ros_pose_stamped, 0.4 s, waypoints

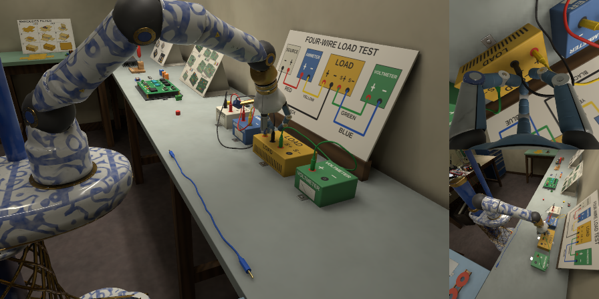R 652 -51 103, 36 22 -91, 76 50 42, 16, tips 0 -14 128, 16 8 146, -15 8 147. Base. Camera 137 -855 474, 36 83 -43, 92 -40 0
pose: {position: {x: 0.6520, y: -0.0510, z: 0.1031}, orientation: {x: 0.462, y: 0.860, z: 0.187, w: 0.106}}
gripper: {position: 0.0164}
thumb: {thumb_x: 0.0000, thumb_y: -0.0137, thumb_z: 0.1278}
index: {index_x: 0.0155, index_y: 0.0084, index_z: 0.1464}
middle: {middle_x: -0.0151, middle_y: 0.0082, middle_z: 0.1469}
base: {forward: 0.0000, left: 0.0000, turn_left: 0.000}

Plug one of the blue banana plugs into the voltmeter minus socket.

pose: {position: {x: 0.5943, y: -0.0894, z: 0.1454}, orientation: {x: 0.413, y: 0.881, z: 0.160, w: 0.167}}
gripper: {position: 0.0163}
thumb: {thumb_x: 0.0000, thumb_y: -0.0140, thumb_z: 0.1277}
index: {index_x: 0.0156, index_y: 0.0086, index_z: 0.1460}
middle: {middle_x: -0.0150, middle_y: 0.0082, middle_z: 0.1469}
base: {forward: 0.0001, left: 0.0000, turn_left: 0.000}
